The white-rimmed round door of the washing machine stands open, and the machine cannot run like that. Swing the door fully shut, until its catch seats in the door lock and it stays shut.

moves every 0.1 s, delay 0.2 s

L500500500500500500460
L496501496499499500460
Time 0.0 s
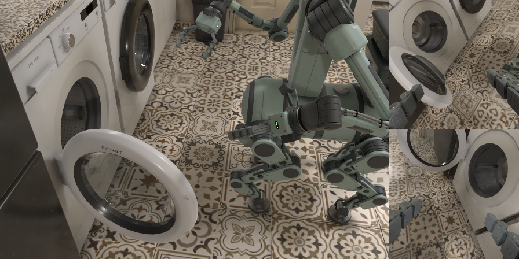C540 R496666562448562441421492560116e593674629 L533656433438562548574528561116e638658437

L490503490498497499460
L482507482497494498500
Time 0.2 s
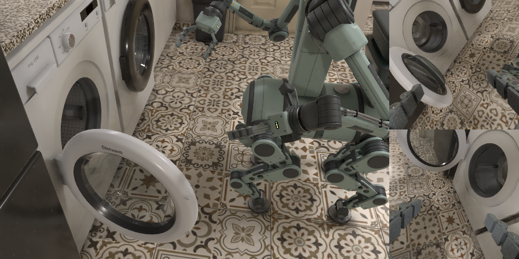C540 R496666562448562441421492560116e593674629 L533656433438562548574528561116e638658437

L473510475495491497460
L468511469494490496460
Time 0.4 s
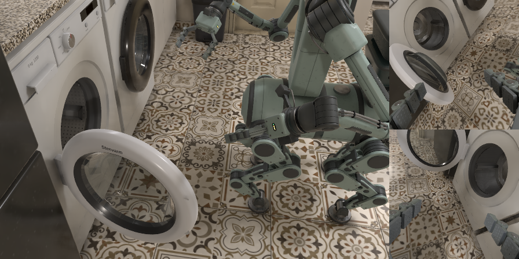C540 R496666562448562441421492560116e593674629 L531656431437563546573528562109e637658436

L465512465493489496460
L464512464493488497460
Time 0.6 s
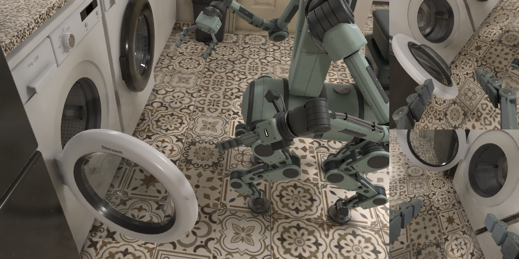C540 R496666562448562441421492560116e593674629 L523659424436567538569529566076e634658432

L463512464494488498460
L463513464494488498461
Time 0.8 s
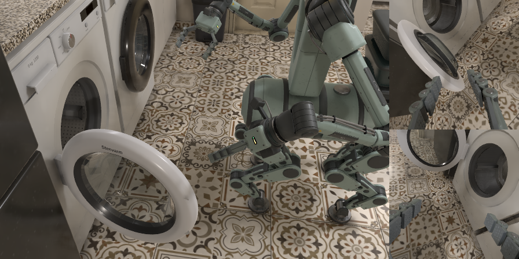C540 R496666562448562441421492560116e593674629 L516662416435570529565530570046e628656426

L464513465495489498500
L465513467496490499500
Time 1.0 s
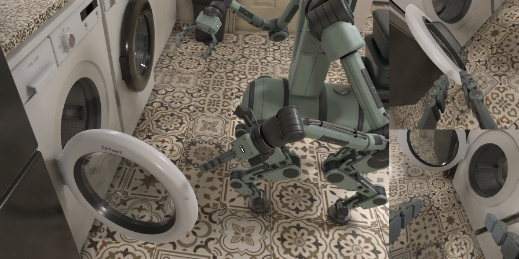C540 R496666562448562441421492560116e593674629 L509664410434572523560532573025e623655421

L468513471497491500500
L474511478497493500500
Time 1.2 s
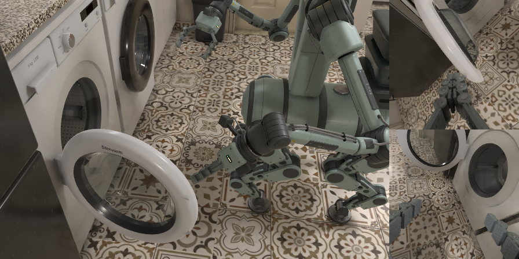C540 R496666562448562441421492560116e593674629 L499668401434574514554534577000e617654417

L481509485498495500500
L489506492499497500500
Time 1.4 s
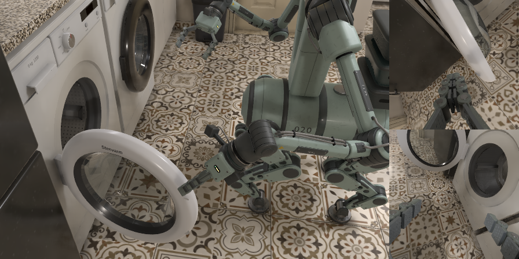C540 R496666562448562441421492560116e593674629 L493670395434574508549535580000e611654414

hold
L499500500
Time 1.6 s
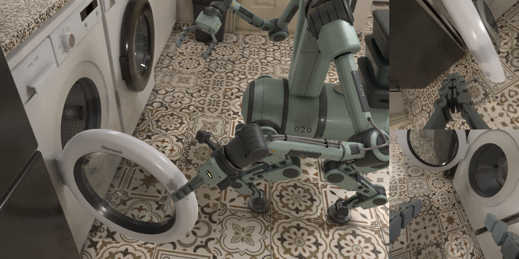C540 R496666562448562441421492560116e593674629 L489672392434575506547536581000e607653413

hold
L500500500
L496504500500499500500
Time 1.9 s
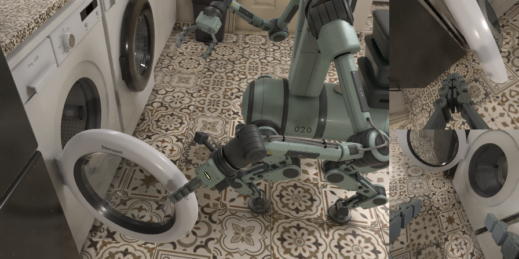C540 R496666562448562441421492560116e593674629 L488673392434575505547536581000e606653413

L489510501500498500500
L481519504500498499500e488500497
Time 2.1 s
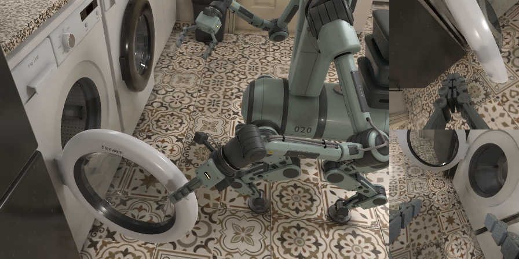C540 R496666562448561441421492560116e593674629 L488673392434575505547536581000e606653413

L475526510500497499500e484501498
L481523518500497499500
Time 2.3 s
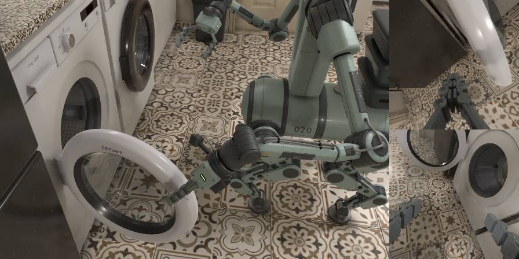C540 R496666562448562441421492560116e593674629 L485676393434575504545536582000e605654413

L497515526
L510507532500500499500
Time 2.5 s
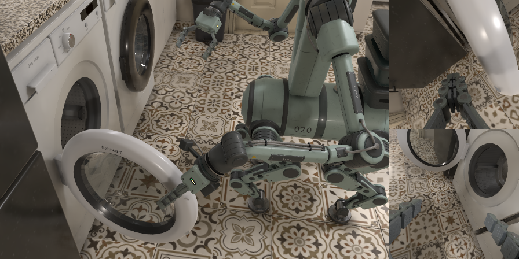C540 R496666562448562441421492560116e593674629 L480682395435576502544535583000e601654412

L517502535500501499500
L521499541501502499500e522507511
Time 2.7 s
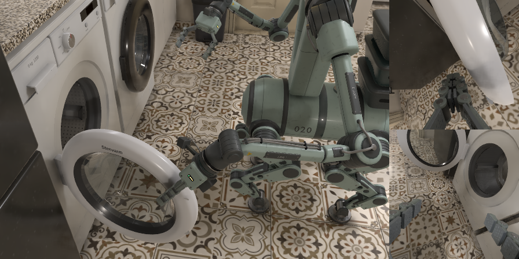C540 R496666562448562441421492560116e593674629 L480684402435576502543535583000e601655414

L523499546e523506513
L521500550502502500500e520507514
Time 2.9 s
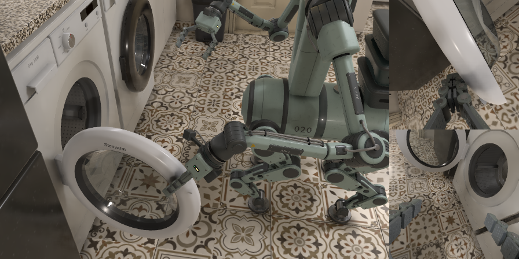C540 R496666562448562441421492560116e593674629 L484684409436576502544535583000e605657416

L516502553502503500500e514509514
L512504554502503499500e507510513
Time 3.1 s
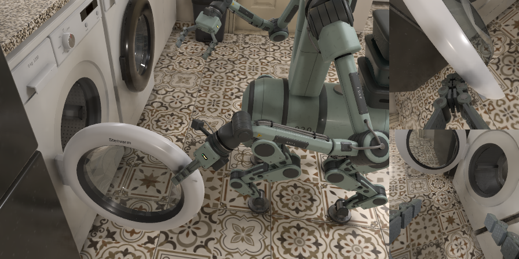C540 R496666562448561441421492560116e593674629 L490684420436577503545535582000e610659419

L509504555502503499500e502510513
L506503556503504500500e498519524
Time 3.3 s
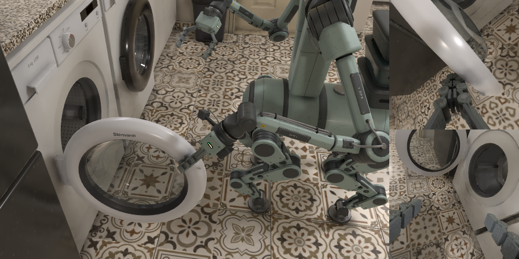C540 R496666562448562441421492560116e593674629 L493685432436577505547533582000e613661422

L503503556503504501500e493528535
L499503555503505501500e489531542
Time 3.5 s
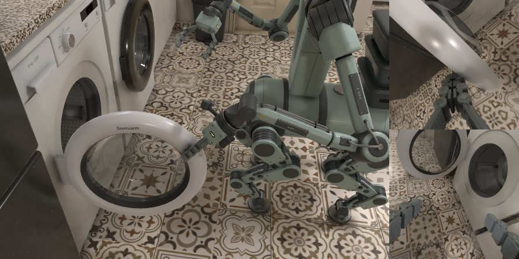C540 R496666562448562441421492560116e593674629 L495685444436577507548532581000e614663425

L496503555503505500500e485530548
L493503555503505501500e483525545
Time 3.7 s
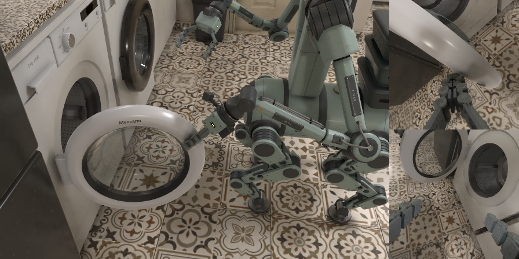C540 R496666562448562441421492560116e593674629 L495686456436576511550531581000e613669433

L490503555503505501500e483518534
L486503553503505501500e481516538
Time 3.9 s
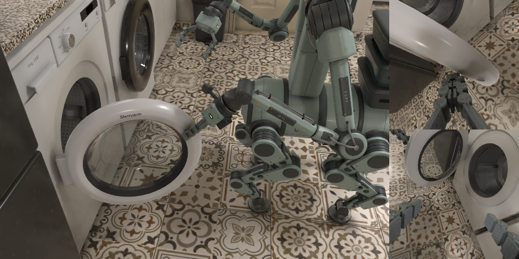C540 R496666562448562441421492560116e593674629 L495686465436576514552530580000e610676444

L483503553503505502500e479514543
L480504552503505502500
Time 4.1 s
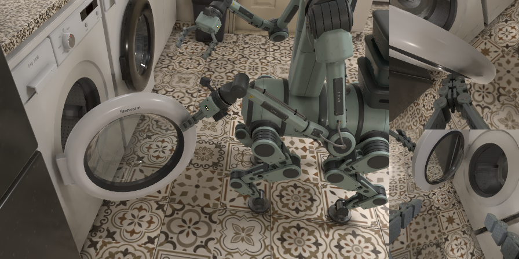C540 R496666562448562441421492560116e593674629 L492687480436574518555529578000e606680452

L477503551502504502500
L474503549502504502500
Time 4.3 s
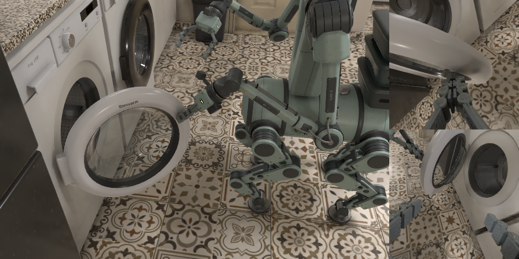C540 R496666562448562441421492560116e593674629 L489688489435574521557529577000e602684462

L472503547502504502500e472503523
L469503544501503503500e470501521
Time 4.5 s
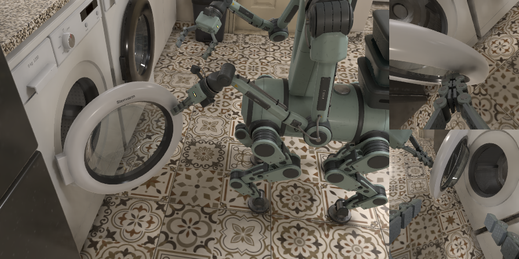C540 R496666562448562441421492560116e593674629 L483689503435572524560528575000e596685469

L466503543500503503500e469499523
L463504541500503503500e467497524
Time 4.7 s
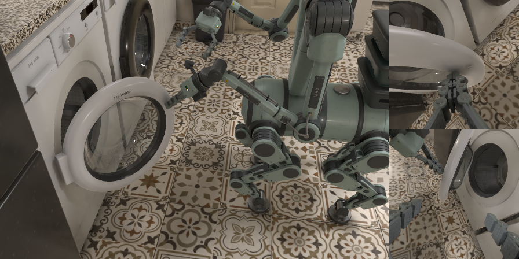C540 R496666562448562441421492560116e593674629 L478689511435571526561528574000e590686474

L461504538500502503500e468495527
L459504535499501503500e467493526
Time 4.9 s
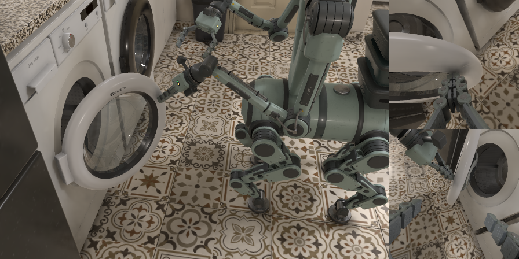C540 R496666562448562441421492560116e593674629 L468690523434569528562530572000e583686480

L457503533499501503500e462490515
L455503529499500503500e459487508
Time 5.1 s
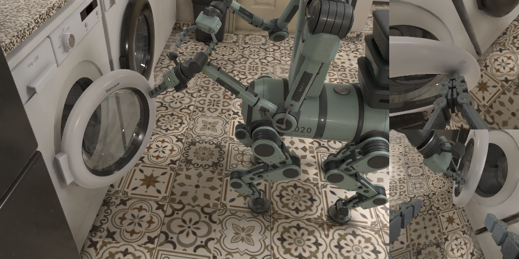C540 R496666562448562441421492560116e593674629 L460691532433568528562532571000e575685486

L454503525498500503500e459485508
L457503521498500503500e462484507
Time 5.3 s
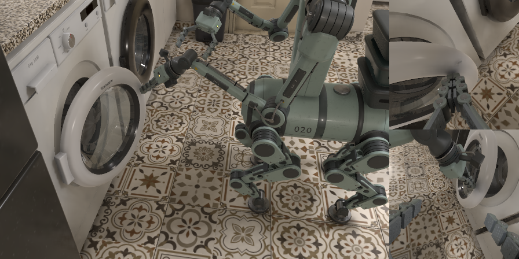C540 R496666562448562441421492560116e593674629 L453691538432568528562534571000e567683490

L462502515499499503500e468484507
L469502509499499502500e478486512
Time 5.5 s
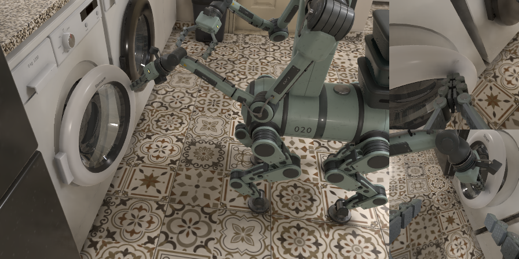C540 R496666562448562441421492560116e593674629 L440692545430566527562537570000e558679492

L477502506e488489517
L483502504500500501500e492492515
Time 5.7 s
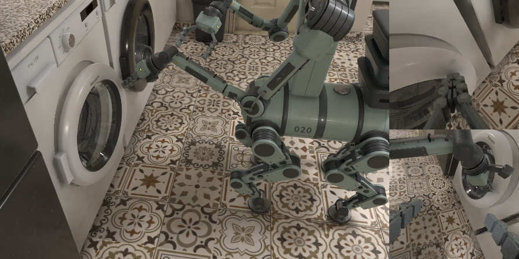C540 R496666562448562441421492560116e593674629 L434692548429565526561538570000e550676494

L486502502
L487502502500499501500
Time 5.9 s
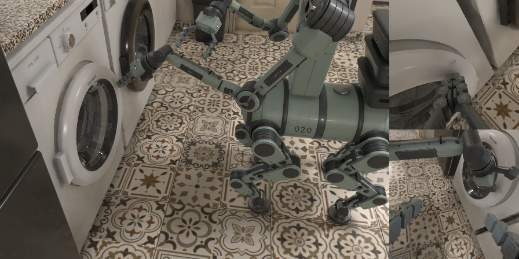C540 R496666562448562441421492560116e593674629 L429692550429565525560539569000e547673498

L485502503
L488502502
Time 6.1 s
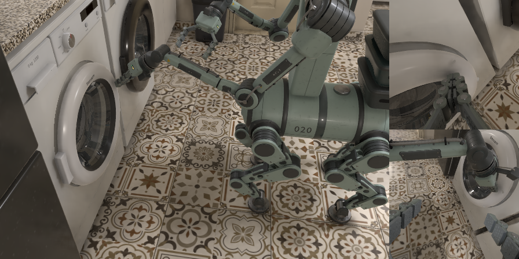C540 R496666562448561441421491560116e593674629 L426692551428565525560540569000e546672500

L495501499500500501500
hold
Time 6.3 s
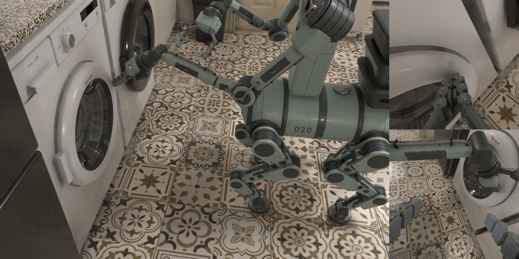C540 R496666562448562441421492560116e593674629 L424692552428565524560540569000e543670502

hold
hold
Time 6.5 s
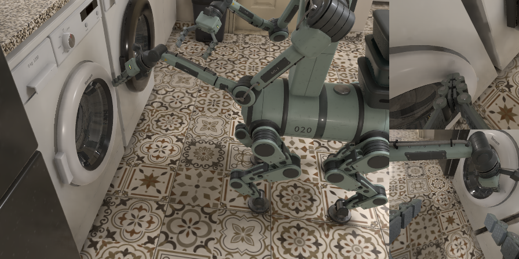C540 R496666562448561441421492560116e593674629 L424692552428565524560541569000e543670502

Le493498492
Le490497485
L495501499500500500540e489497484
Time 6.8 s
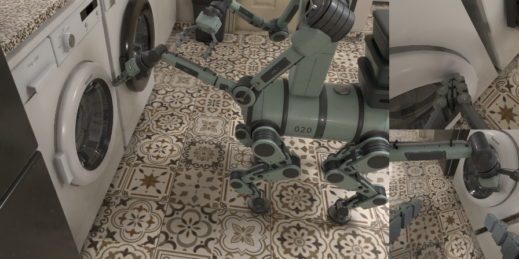C540 R496666562448561441421492560116e593674629 L424692552428564524560541569000e544670502

L501499499500500500540e497500493
L509497498500500499540e509505504
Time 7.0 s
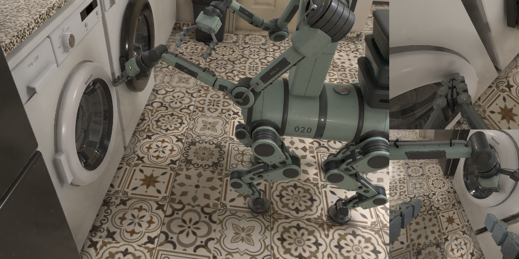C540 R496666562448561441421492560116e593674629 L424692552427564524560541569000e542670499

L521494495500500497540e517510505
L531491493499499496540e520513499
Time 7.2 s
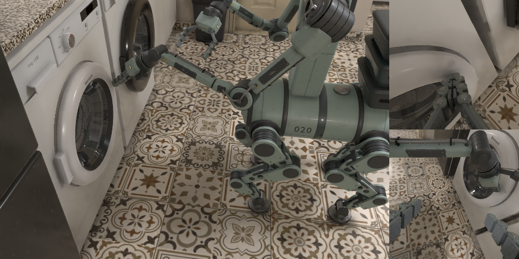C540 R496666562448562441421492560116e593674629 L424692552428564524560541569000e541670497

L535489492499499496540e517512490
L537488493499500496540e516510488
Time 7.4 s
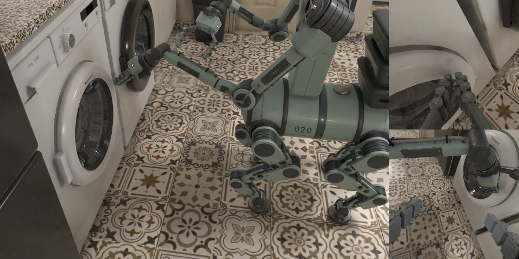C540 R496666562448562441421492560116e593674629 L428690551429566524561540569014e545672498

L537489493498500496540e513509487
L535490495498500496540e511508490
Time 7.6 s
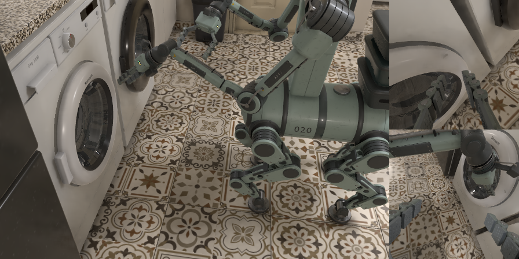C540 R496666562448562440421492560116e593674629 L434688550430567524561539569034e549674496

L528492495499500496540e510506494
L520494496500500497532e508503498
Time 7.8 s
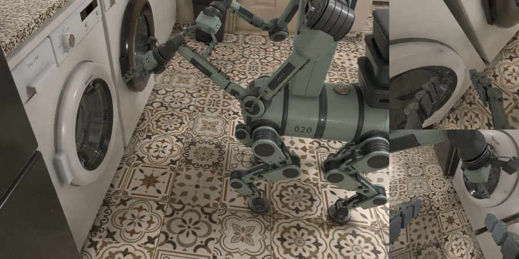C540 R496666562448561440421492560116e593674629 L444685548432570523562538568070e552676494

L511497497e504502499
Le501501499
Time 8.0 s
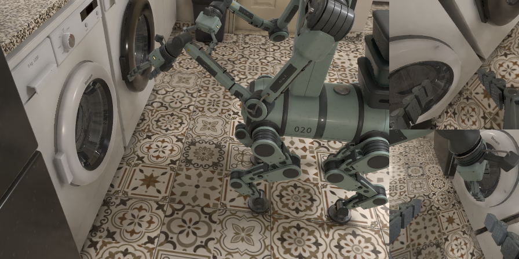C540 R496666562448561440421492560116e593674629 L450683547434572522563537568098e554678492

L501501500
hold
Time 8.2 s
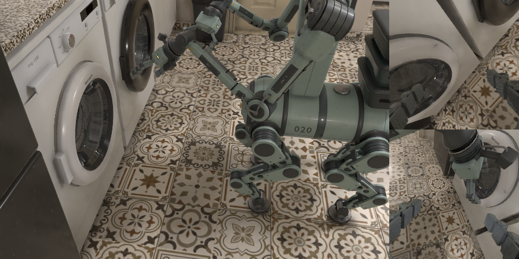C540 R496666562448561441421492560116e593674629 L452682547435572522564536568115e555678492

hold
hold
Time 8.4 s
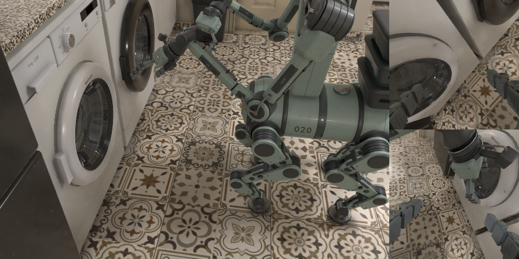C540 R496666562448562441421492560116e593674629 L453682547435573522564536568116e555678492

hold
hold
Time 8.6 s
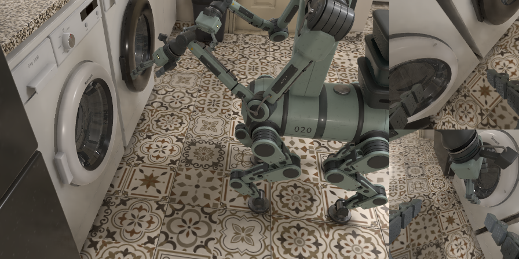C540 R496666562448562441421492560116e593674629 L453682547435573522564536568116e555678492

hold
hold
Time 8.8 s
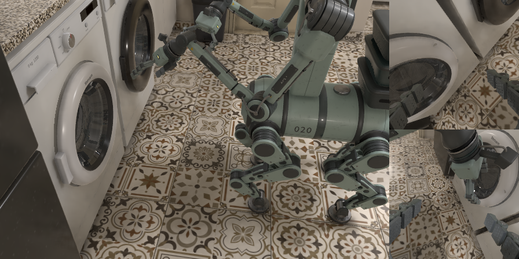C540 R496666562448562441421492560116e593674629 L453682547435573522564536568116e555678492

hold
hold
